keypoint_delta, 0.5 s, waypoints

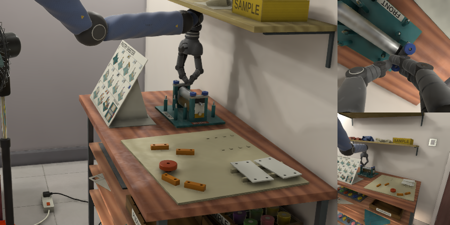R 102 566 2265, -4 100 3, -78 -5 62, 3, tips 0 -15 175, 15 -2 173, -15 23 178. Base. Camera 1464, 1 30 95, 100 -4 0

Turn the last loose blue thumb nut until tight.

R491500500494500501518500507t500526486i500491495m500473489 B500500500
